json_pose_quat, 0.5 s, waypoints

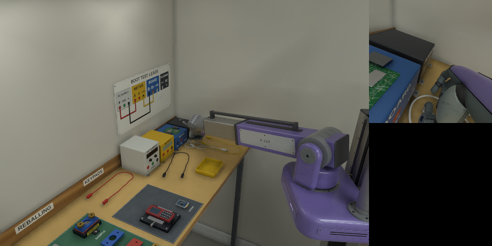R 542 -605 23, 34 -16 -93, -44 -90 0, 5, tips 17 30 104, 18 65 105, 6 36 87, -9 31 78, -19 33 70. Base. Camera 442 953 845, 8 -91 -41, -100 -9 0
{"arm": {"position": [0.542, -0.605, 0.023], "rotation": [0.042, 0.956, -0.220, 0.187], "gripper": 0.005, "thumb": [0.017, 0.030, 0.104], "index": [0.018, 0.065, 0.105], "middle": [0.006, 0.036, 0.087], "ring": [-0.009, 0.031, 0.078], "little": [-0.019, 0.033, 0.070]}, "base": [0.000, 0.000, 0.000]}

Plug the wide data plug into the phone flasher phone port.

{"arm": {"position": [0.507, -0.597, 0.054], "rotation": [0.028, 0.970, -0.209, 0.124], "gripper": 0.008, "thumb": [0.017, 0.028, 0.104], "index": [0.018, 0.067, 0.105], "middle": [0.006, 0.035, 0.086], "little": [-0.018, 0.033, 0.071]}}
